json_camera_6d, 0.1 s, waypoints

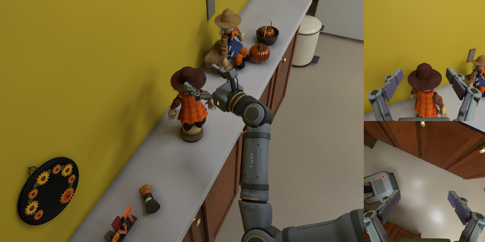R 744 -167 1217, -32 55 77, 11 -79 60, 106. L 55 -136 958, -63 -54 55, 77 -54 35, 99. Camera 999, -10 -63 -77
{"right": {"position": [0.744, -0.167, 1.217], "rotation": [-0.941, -0.276, -0.197, 0.106, -0.791, 0.603], "gripper": 0.106}, "left": {"position": [0.055, -0.136, 0.958], "rotation": [-0.105, -0.648, -0.754, 0.765, -0.537, 0.355], "gripper": 0.099}}

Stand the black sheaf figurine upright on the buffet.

{"right": {"position": [0.744, -0.166, 1.217], "rotation": [-0.940, -0.277, -0.198, 0.106, -0.791, 0.603], "gripper": 0.106}, "left": {"position": [0.031, -0.106, 0.943], "rotation": [-0.289, -0.570, -0.769, 0.598, -0.735, 0.320], "gripper": 0.099}}
